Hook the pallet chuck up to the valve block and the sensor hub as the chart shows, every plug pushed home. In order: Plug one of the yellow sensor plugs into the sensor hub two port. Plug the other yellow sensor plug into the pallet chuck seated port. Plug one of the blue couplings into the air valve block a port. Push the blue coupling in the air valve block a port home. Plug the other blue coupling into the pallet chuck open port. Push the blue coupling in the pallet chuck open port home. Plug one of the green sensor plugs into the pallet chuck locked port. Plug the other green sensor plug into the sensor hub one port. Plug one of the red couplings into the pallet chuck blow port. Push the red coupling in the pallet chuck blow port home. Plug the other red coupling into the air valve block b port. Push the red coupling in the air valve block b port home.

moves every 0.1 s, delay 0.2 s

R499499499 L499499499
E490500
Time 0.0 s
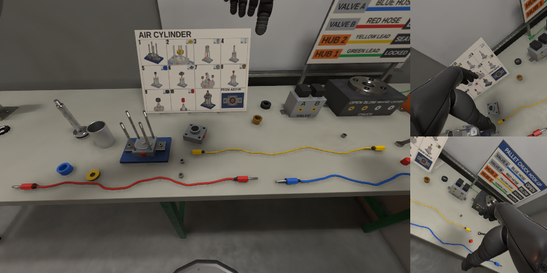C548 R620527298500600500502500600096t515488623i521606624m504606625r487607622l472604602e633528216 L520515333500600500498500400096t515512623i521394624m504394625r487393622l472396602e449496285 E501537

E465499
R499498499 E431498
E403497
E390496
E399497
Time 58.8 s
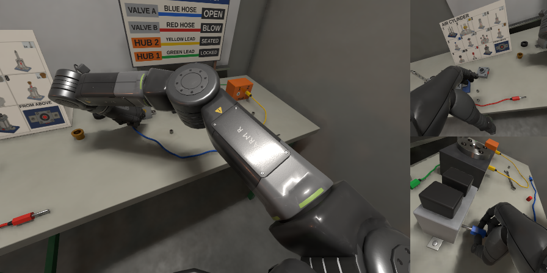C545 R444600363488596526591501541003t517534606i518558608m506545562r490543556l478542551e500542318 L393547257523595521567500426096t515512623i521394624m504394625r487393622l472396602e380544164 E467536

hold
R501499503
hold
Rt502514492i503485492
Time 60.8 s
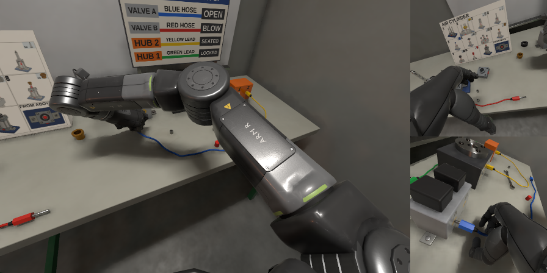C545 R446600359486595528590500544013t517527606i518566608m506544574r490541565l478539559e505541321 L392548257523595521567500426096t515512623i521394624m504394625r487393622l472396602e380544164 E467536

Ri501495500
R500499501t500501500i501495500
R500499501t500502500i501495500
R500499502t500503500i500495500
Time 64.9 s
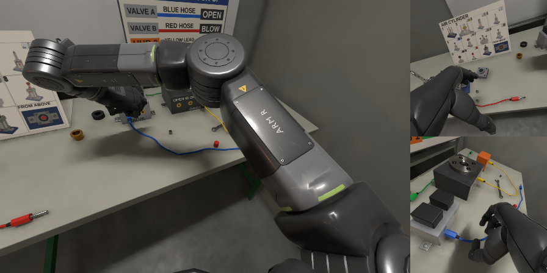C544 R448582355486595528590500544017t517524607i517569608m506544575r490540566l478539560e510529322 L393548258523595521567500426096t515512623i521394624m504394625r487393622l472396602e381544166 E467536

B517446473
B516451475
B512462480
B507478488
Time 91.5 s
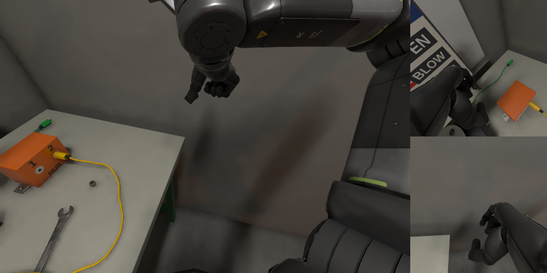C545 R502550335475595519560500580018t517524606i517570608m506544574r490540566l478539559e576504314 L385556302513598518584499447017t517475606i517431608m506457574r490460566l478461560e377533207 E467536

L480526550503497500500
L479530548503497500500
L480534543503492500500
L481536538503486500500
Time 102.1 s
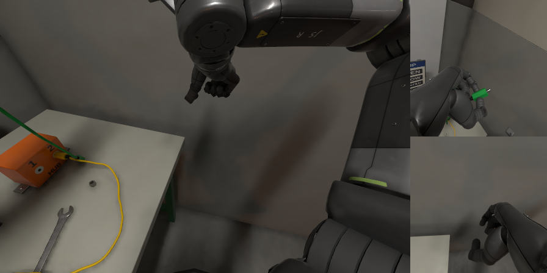C545 R502550335475595519560500580018t517524606i517570608m506544574r490540566l478539559e576504314 L445464297548553570583500444004t519467606i518441608m507455562r490457556l478458551e400497216 E467536

hold
hold
hold
hold
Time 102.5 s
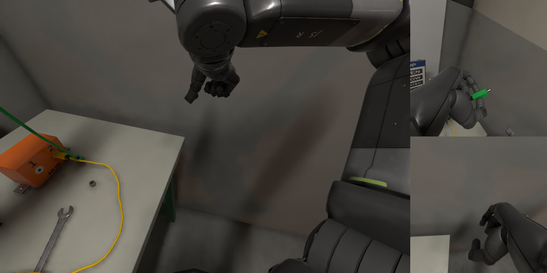C545 R502550335475595519560500580018t517524606i517570608m506544574r490540566l478539559e576505314 L445464297548553570583500444004t519467606i518441608m507455562r490457556l478458551e400497216 E467536

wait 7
L497497511501499499500
L493496525502498499500
L491496536502497499500
L491495538503497499500
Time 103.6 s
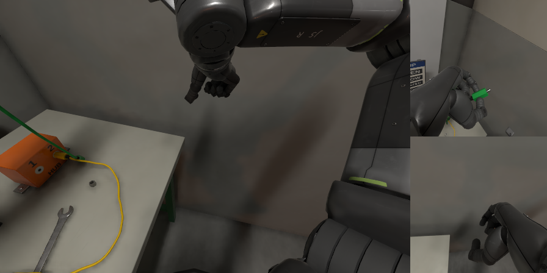C545 R502550335475595519560500580018t517524606i517570608m506544574r490540566l478539559e576505314 L445464298548552571583500444004t519467606i518441608m507455562r490457556l478458551e400497217 E467536

L491494536503496498500
L491495535503496498500t500493496i502509496
L491494535503496498500t500491495i502510495
L491495536503497499500t500493496i502509496
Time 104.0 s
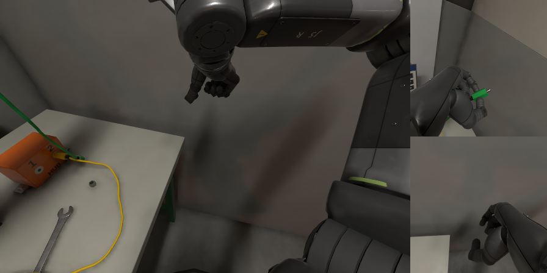C545 R502550335475595519560500580018t517524606i517570608m506544574r490540566l478539559e576504314 L441462312546550574585500447004t519467606i518441608m507455562r490457556l478458551e404497224 E467536

L490495536503496499500t501492495i502510495
L490495536503496499500t501490494i502512494
L492494536503496498500t501488493i502513492
L493492536504496498500t501487492i502514491
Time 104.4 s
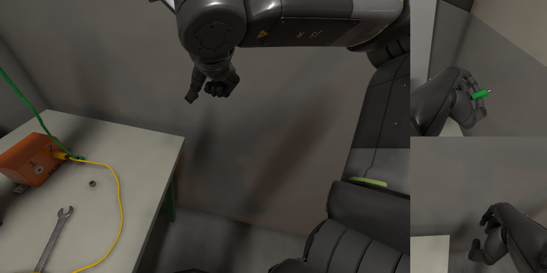C545 R502550335475595519560500580018t517524606i517570608m506544574r490540566l478539559e576504314 L437460327543547577587500451004t518467606i519441608m507455562r490457556l478458551e410496231 E467536

L497488535506497497500t502486492i501515491
L500485533508497497500i500514492
L506484531510497496500
L512486528510497496500
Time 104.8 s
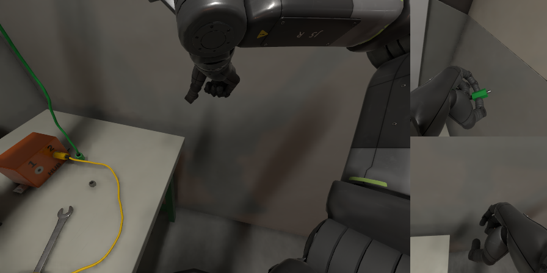C545 R502550335475595519560500580018t517524606i517570608m506544574r490540566l478539559e576504314 L435458341541542581589500455003t517466606i519442607m507455562r490457556l478458551e419496240 E467536

L520497519505499498500e522498508
L525511509499502501500e508497501
L525522501496504502500t502488493i499513494e492500496
L522528496495505502500t502493495i499509496
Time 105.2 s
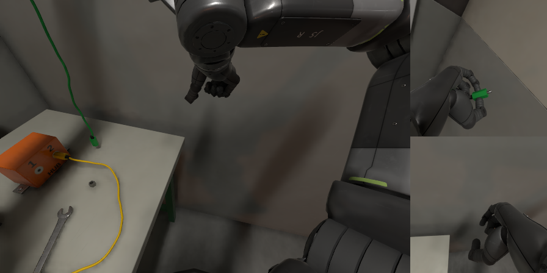C545 R502550335475595519560500580018t517524606i517570608m506544574r490540566l478539559e576504314 L439453353540532586590500457003t518466606i521442607m507455562r490457556l478458551e431495246 E467536

L518532495494503503500t502495496i500507497
L516534495493500503500t501493496i501508497
L514535495492499504500t500492495i501510495
L512535494492498504500t500493496i501509496
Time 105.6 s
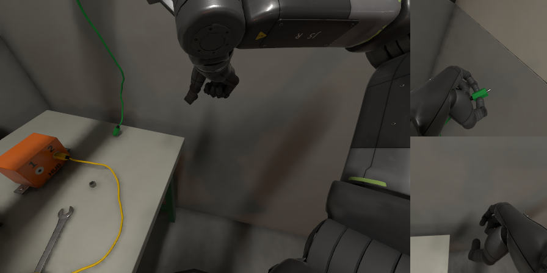C545 R502551335475595519560500580018t517524606i517570608m506544574r490540566l478539559e576504314 L448464353543538582588500453004t519466606i519441608m507455562r490457556l478458551e426496245 E467536

L509534494493498504500t500492495i502510495
L507531495494499503500t500495497i501507497
L505520496496500502500
hold
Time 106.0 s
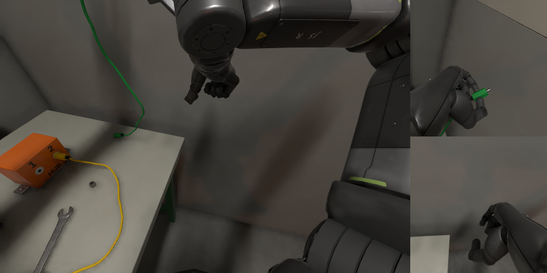C545 R502551335475595519560500580018t517524606i517570608m506544574r490540566l478539559e576505314 L452478352539548579589500455004t519466606i518441608m507455562r490457556l478458551e422497244 E467536

hold
hold
hold
hold
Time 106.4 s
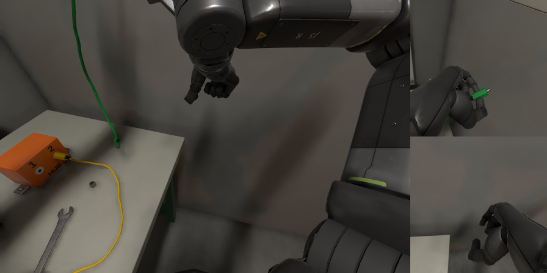C545 R502551335475595519560500580018t517524606i517570608m506544574r490540566l478539559e576505314 L454484351538551577589500455004t519467606i518441608m507455562r490457556l478458551e421498244 E467536

hold
L499498498
hold
hold
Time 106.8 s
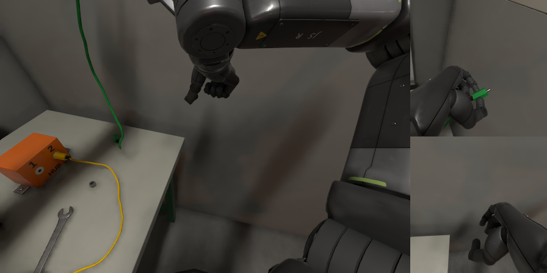C545 R502551335475595519560500580018t517524606i517570608m506544574r490540566l478539559e576505314 L454484351538551577589500455004t519467606i518441608m507455562r490457556l478458551e421498244 E467536

L499499498
hold
L499499499
hold
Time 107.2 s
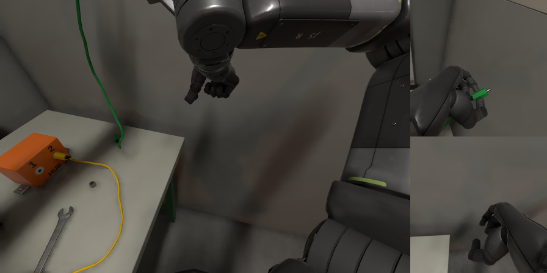C545 R502551335475595519560500580018t517524606i517570608m506544574r490540566l478539559e576505314 L454484351538551577589500455004t519467606i518441608m507455562r490457556l478458551e421498244 E467536

hold
hold
hold
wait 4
L499512487497495501500
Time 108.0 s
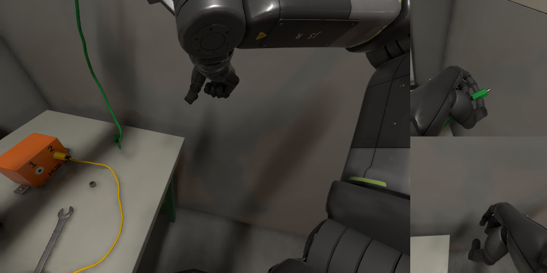C545 R502551335475595519560500580018t517524606i517570608m506544574r490540566l478539559e576505314 L454484351538551577589500455004t519467606i518441608m507455562r490457556l478458551e421498244 E467536

L498526476493490501500
L497538467491485502500t499495497
L497542465490484502500t499493496i502509496
L497545464489483503500t499492495i502510495
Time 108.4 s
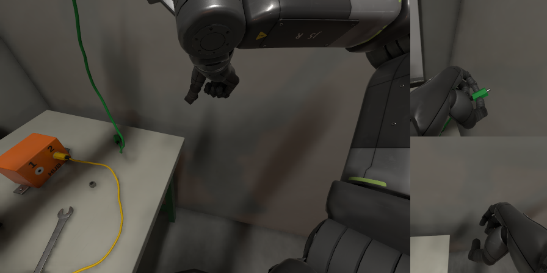C545 R502551335475595519560500580018t517524606i517570608m506544574r490540566l478539559e576505314 L453490346532556577593499463004t519467606i518441608m507455562r490457556l478458551e419498242 E467536

L497545464488483503500t500490494i502512493
L495544464488483503500t501488493i503513492
L493544464488483502500t501487493i503514492
L489543463489483501500t501486492i500515492e499498497
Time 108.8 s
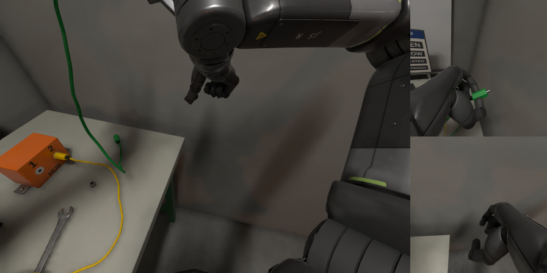C545 R502551335475595519560500580018t517524606i517570608m506544574r490540566l478539559e576505314 L451508333513567573599499484003t518466606i518441608m507455562r490457556l478458551e417496239 E467536

L486542463490482499500t503485492i497515492e501493492
L482540464491481497500t504485492e499494491
L480538464492480496500e499494490
L478537464492480496500e497495490
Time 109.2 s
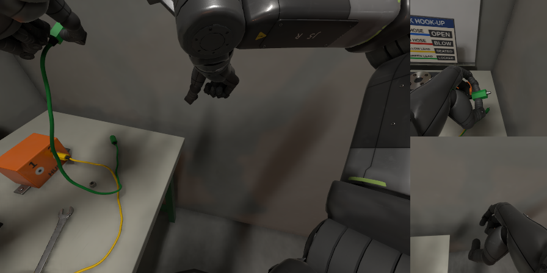C545 R502551335475595519560500580018t517524606i517570608m506544574r490540566l478539559e576505314 L446525319496576565600499507003t516466606i519442608m507455562r490457556l478458551e417495237 E467536

L476536464492481496500e496497490
L476536464492481496500e497496490
L476536465492481496500e495499492
L476536465492481497500e493501495
